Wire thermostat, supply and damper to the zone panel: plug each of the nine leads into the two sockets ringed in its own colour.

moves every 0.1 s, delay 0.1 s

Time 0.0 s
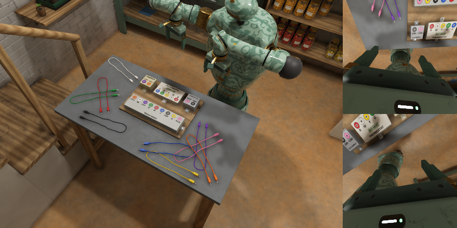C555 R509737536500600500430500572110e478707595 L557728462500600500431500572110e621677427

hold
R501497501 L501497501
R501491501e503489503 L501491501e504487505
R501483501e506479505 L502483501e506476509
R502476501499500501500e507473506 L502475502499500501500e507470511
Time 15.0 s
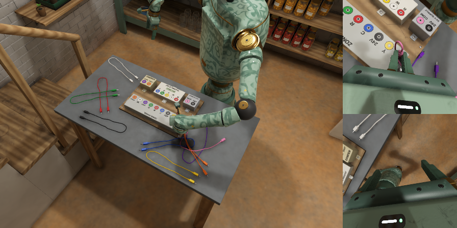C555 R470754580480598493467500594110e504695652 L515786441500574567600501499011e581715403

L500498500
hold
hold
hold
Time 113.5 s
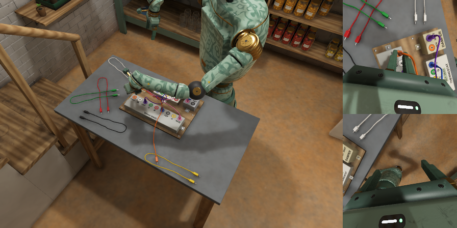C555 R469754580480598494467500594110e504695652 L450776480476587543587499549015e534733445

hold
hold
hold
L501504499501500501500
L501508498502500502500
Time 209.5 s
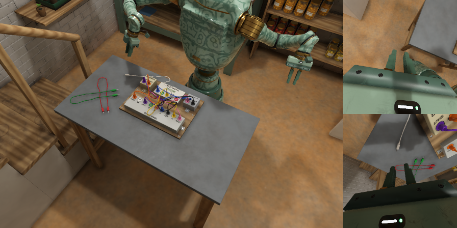C555 R438758538469594484548500412024e439718616 L657742466483586452406500534020e656740548

hold
R501500499500506501500
R502500498499513502500
R503500497498520506500
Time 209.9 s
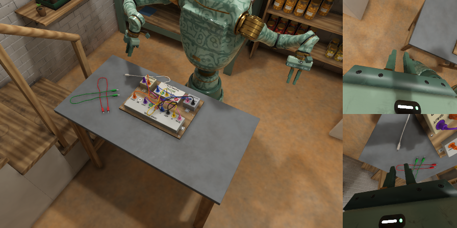C555 R439758537467593486540500408024e439719614 L657742466483586452406500534020e656740548

R504501496498525510500
R505505494498525515500
R505512493498522519500
R502526494498516523500e498506463
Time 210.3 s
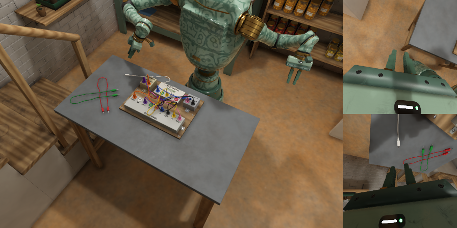C555 R440760535449586496510501401024e437721604 L657742466483586452406500534020e656740548

R498540496499511523500e501507466
R495550499500506517500e505514478
R494552500500502509500e509521490
R496544501500500503500e508518498
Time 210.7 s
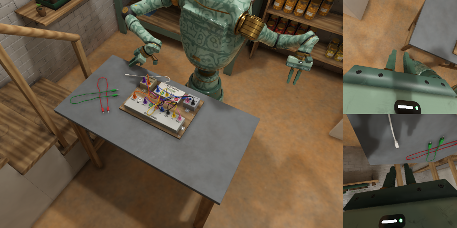C555 R439778534427568503496501400024e438725590 L657742466483586452406500534020e656740548

R498530501
R499515501
hold
R500500501500500500500
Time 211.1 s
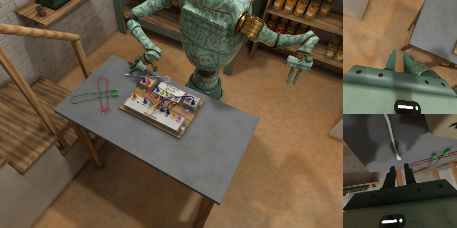C555 R438788534426567503496500400024e441730590 L657742466483586452406500534020e656740548

hold
hold
R492502501
R485506501
R483513501
